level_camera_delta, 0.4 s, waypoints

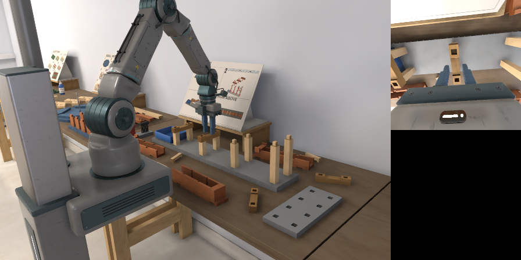R 34 431 1275, -1 100 0, 65 0 -76, 32. Base. Camera 548, -2 32 95, 100 5 0

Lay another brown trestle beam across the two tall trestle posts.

R512453428500487500500 B500500500
